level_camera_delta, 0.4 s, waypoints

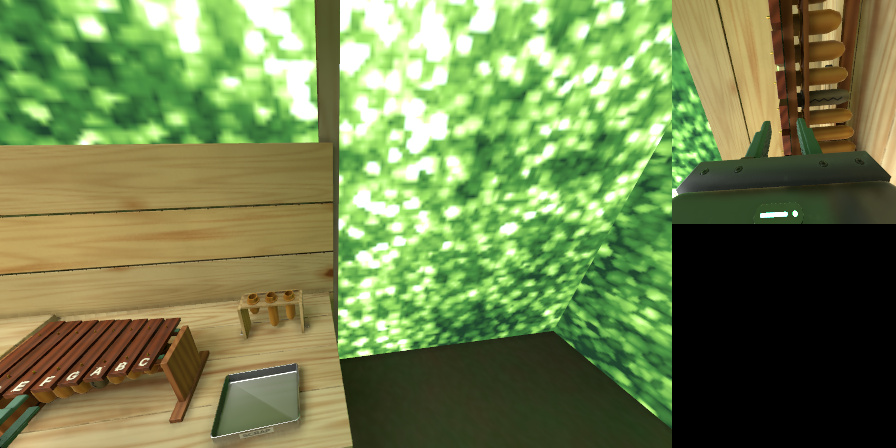R -714 596 294, -13 0 99, 0 100 0, 36. Base. Camera 808, 0 41 91, 100 0 0

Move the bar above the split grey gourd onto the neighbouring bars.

R495499551500499500500 B500500500
